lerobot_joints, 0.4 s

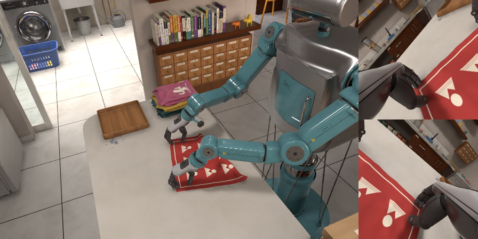R joints 32 15 -26 88 1 -76 39, 570 -208 16, 0 0 -100, 97 -24 0, 31, tips 15 24 124, 21 70 125, 4 70 125. L joints 50 -4 -34 54 9 -58 18, 631 36 17, 0 0 -100, -97 25 0, 31, tips 15 -24 124, 21 -70 125, 4 -70 125. Torso joints 323. Base. Camera 833 735 899, -23 -76 -61, -94 34 -7
{"right_j1.pos": 31.9, "right_j2.pos": 14.7, "right_j3.pos": -26.1, "right_j4.pos": 87.9, "right_j5.pos": 0.7, "right_j6.pos": -75.6, "right_j7.pos": 39.1, "right_grip.pos": 33, "right_thumb_x.pos": 15.1, "right_thumb_y.pos": 23.6, "right_thumb_z.pos": 123.9, "right_index_x.pos": 21.1, "right_index_y.pos": 69.8, "right_index_z.pos": 125.1, "right_middle_x.pos": 4.1, "right_middle_y.pos": 70.3, "right_middle_z.pos": 125.1, "left_j1.pos": 50.1, "left_j2.pos": -3.8, "left_j3.pos": -33.7, "left_j4.pos": 54.2, "left_j5.pos": 9.4, "left_j6.pos": -58.0, "left_j7.pos": 17.6, "left_grip.pos": 32, "left_thumb_x.pos": 15.1, "left_thumb_y.pos": -23.9, "left_thumb_z.pos": 124.1, "left_index_x.pos": 20.9, "left_index_y.pos": -69.7, "left_index_z.pos": 124.9, "left_middle_x.pos": 3.9, "left_middle_y.pos": -70.3, "left_middle_z.pos": 124.9, "t1.pos": 322.7, "forward.pos": 0.0, "left.pos": 0.0, "turn_left.pos": 0.0}

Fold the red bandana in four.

{"right_j1.pos": 31.9, "right_j2.pos": 14.7, "right_j3.pos": -26.1, "right_j4.pos": 87.5, "right_j5.pos": 0.6, "right_j6.pos": -75.1, "right_j7.pos": 39.2, "right_grip.pos": 33, "right_thumb_x.pos": 15.3, "right_thumb_y.pos": 23.5, "right_thumb_z.pos": 123.9, "right_index_x.pos": 21.1, "right_index_y.pos": 69.9, "right_index_z.pos": 125.1, "right_middle_x.pos": 4.1, "right_middle_y.pos": 70.5, "right_middle_z.pos": 125.1, "left_j1.pos": 50.0, "left_j2.pos": -3.9, "left_j3.pos": -33.7, "left_j4.pos": 53.6, "left_j5.pos": 9.3, "left_j6.pos": -57.3, "left_j7.pos": 17.6, "left_grip.pos": 32, "left_thumb_x.pos": 15.5, "left_thumb_y.pos": -24.0, "left_thumb_z.pos": 123.9, "left_index_x.pos": 20.9, "left_index_y.pos": -69.9, "left_index_z.pos": 125.0, "left_middle_x.pos": 3.9, "left_middle_y.pos": -70.2, "left_middle_z.pos": 124.9, "t1.pos": 322.7, "forward.pos": 0.0, "left.pos": 0.0, "turn_left.pos": 0.0}
